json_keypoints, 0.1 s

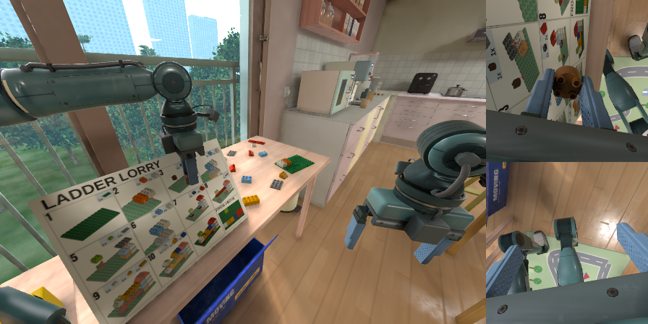R 366 -198 168, 0 0 -100, 0 -100 0, 110. L 411 224 238, 1 0 -100, -66 -75 -1, 30. Base. Head 14 29. Camera 118 21 462, 85 20 -49, 23 -97 0
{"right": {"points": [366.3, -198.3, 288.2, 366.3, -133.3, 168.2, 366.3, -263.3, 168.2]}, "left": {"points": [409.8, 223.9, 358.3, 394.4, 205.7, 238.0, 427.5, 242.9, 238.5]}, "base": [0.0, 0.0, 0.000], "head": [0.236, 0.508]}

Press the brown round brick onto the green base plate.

{"left": {"points": [409.9, 224.0, 358.6, 404.3, 216.7, 238.5, 417.8, 231.9, 238.7]}, "base": [4.9, -3.1, 0.000]}
